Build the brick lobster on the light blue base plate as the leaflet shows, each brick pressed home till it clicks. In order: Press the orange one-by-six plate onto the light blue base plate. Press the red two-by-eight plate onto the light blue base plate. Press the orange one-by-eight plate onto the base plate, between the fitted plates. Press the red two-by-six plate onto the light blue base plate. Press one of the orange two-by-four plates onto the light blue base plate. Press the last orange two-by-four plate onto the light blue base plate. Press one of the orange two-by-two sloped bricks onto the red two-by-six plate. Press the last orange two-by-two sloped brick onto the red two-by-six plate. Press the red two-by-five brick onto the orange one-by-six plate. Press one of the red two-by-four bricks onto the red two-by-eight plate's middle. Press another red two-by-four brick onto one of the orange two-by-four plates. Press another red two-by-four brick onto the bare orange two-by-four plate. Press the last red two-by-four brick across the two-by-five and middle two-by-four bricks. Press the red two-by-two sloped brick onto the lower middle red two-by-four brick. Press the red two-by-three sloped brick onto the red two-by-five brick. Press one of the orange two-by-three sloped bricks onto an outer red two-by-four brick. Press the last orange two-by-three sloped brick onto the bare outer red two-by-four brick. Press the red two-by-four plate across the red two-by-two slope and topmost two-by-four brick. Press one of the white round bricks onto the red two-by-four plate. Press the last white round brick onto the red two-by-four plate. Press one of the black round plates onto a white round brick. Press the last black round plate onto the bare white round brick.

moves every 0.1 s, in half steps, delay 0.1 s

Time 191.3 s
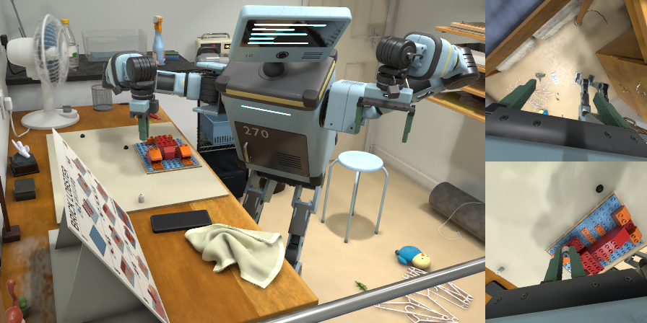C525 R432637580499600499511501599014e395608643 L594609526501600501409500542110e655571570

R592496542
R573498534500502497500
R553502522
R527512512
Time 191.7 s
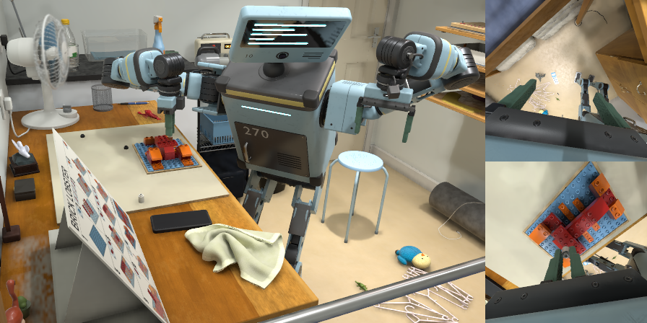C525 R450637588499600499513501599014e396604639 L594609526501600500409500542110e655572570

R510518503500500500500
R502514499
R500506500
hold
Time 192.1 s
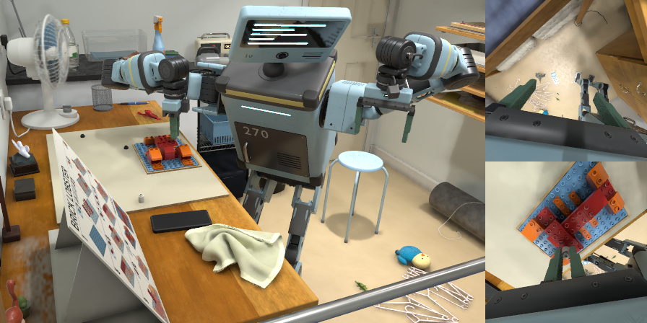C525 R452640589500600499513501599014e396605638 L594609526501600500409500542110e655572570

hold
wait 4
R500506500
R502510499
R502510499502500499500
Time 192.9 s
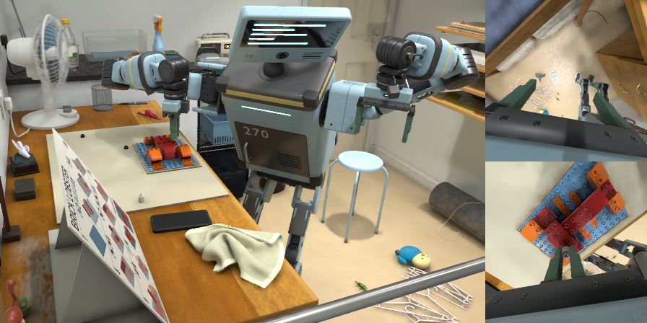C525 R452640589500600499513501599014e396605638 L594609526501600500409500542110e655572570

R500508500
R500506500
R500508500
R500512500
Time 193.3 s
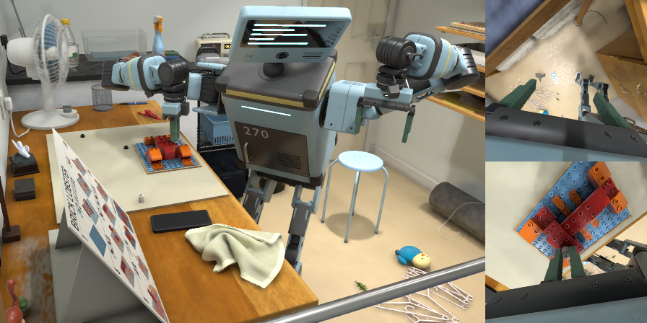C525 R452642589500600499513501599014e396606638 L594609526501600500409500542110e655572570

R500514500
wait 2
R498508501
R500504500
hold
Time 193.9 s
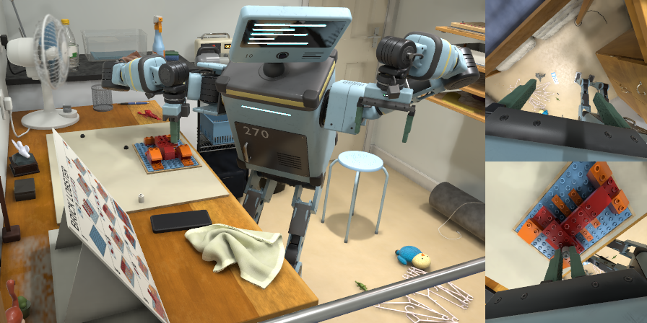C525 R452643589500600499513501599014e396606638 L594609526501600500409500542110e655572570

hold
hold
R500504500500500500510
R500504500500500500508
hold
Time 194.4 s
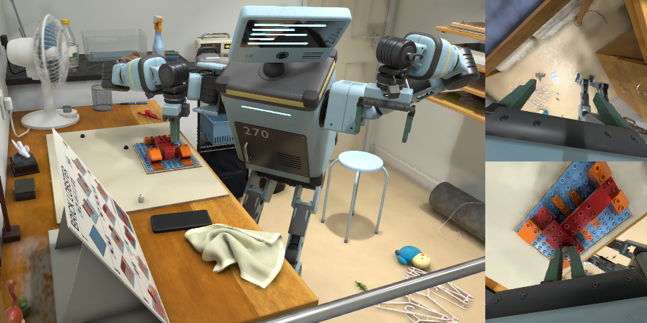C525 R452643589500600499513501599021e396606638 L594609526501600500409500542110e655572570

hold
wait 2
R499474498
R497450492500500500504e505474493
R492458458e507476474
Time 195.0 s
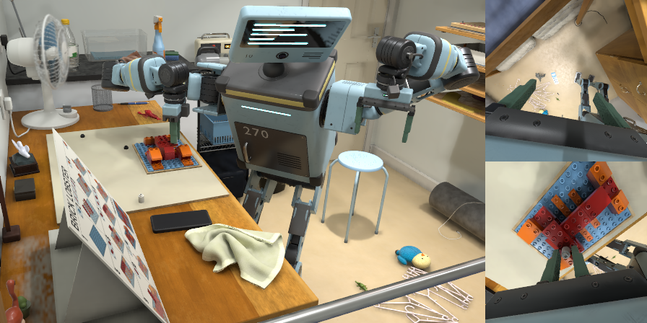C525 R452641589500600499513501599022e396606638 L594609526501600500409500542110e655572570

R484480418500498500500e513490449
R480496396e519496434
R479500392500498500500
R480502394498498501500e525492437
